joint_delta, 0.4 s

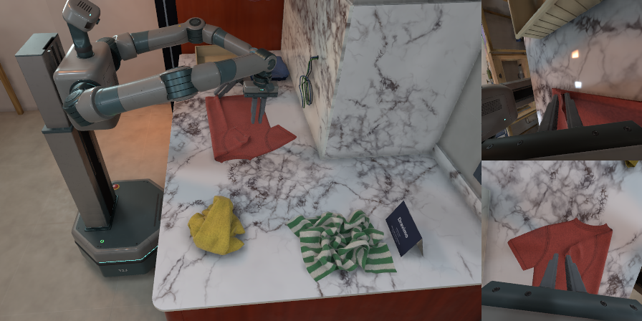R joints 115 22 -118 64 -59 89 -59, 724 -204 113, -9 -1 -100, -99 -7 9, 18. L joints 97 20 -108 63 135 -111 -42, 578 153 30, -71 -5 -71, 70 5 -71, 16. Torso joints 598. Base. Camera 564 -1402 959, 6 75 -66, 100 -8 -1

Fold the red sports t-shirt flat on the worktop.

R500500500501500500500500 L534492512487464514495500 B500500500
